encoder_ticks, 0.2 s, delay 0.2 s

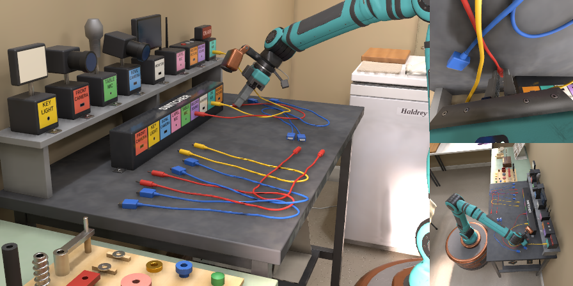R joints 32 6 108 39 53 -79, 709 -273 17, 52 27 -81, -45 89 0, 10. Camera 211 1380 463, 31 -89 -32, -94 -33 1
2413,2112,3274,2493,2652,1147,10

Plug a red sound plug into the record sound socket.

2414,2104,3268,2487,2661,1162,0
